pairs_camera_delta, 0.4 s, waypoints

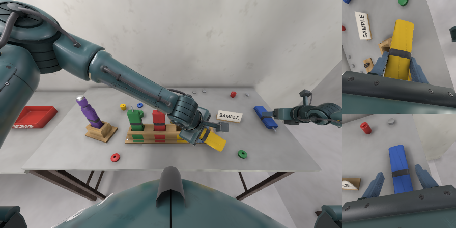R 514 0 622, 0 0 100, 100 1 0, 74. L 118 73 467, 43 38 82, -50 85 -14, 49. Base. Head 0 45. Camera 502, 0 -71 -71

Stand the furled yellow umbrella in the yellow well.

R: position x=+0 y=+0 z=+0 | L: position x=-40 y=-66 z=-11 rotation rx=+26.7 ry=-6.3 rz=+39.4 grip=-10 | base forward=+0 left=+0 turn_left=+0.0
